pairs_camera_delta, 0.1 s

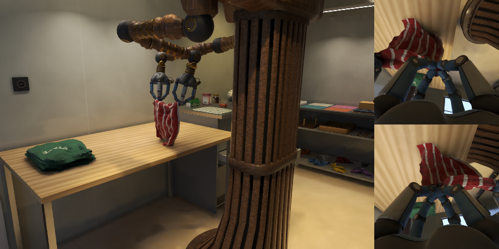R -183 -165 1750, -3 100 -7, 2 -7 -100, 4, tips 0 -10 176, 5 2 172, 0 13 176, -9 -1 174. L -38 -135 1614, -28 94 17, 96 28 8, 6, tips 0 13 173, 12 1 172, 0 -12 173, -15 0 174. Base. Camera 1319, 0 -98 -22

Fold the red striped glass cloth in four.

R: position x=-3 y=-19 z=-6 rotation rx=-1.4 ry=+0.0 rz=+1.5 grip=-4 thumb thumb_x=+0 thumb_y=+25 thumb_z=-19 index index_x=-29 index_y=-1 index_z=-25 middle middle_x=+0 middle_y=-37 middle_z=-30 ring ring_x=+33 ring_y=+1 ring_z=-28 | L: position x=-2 y=-19 z=-6 rotation rx=-1.4 ry=-0.5 rz=+1.4 grip=-6 thumb thumb_x=+0 thumb_y=-19 thumb_z=-14 index index_x=-31 index_y=-1 index_z=-23 middle middle_x=+0 middle_y=+30 middle_z=-24 ring ring_x=+33 ring_y=+0 ring_z=-25 | base forward=+0 left=+0 turn_left=+0.0
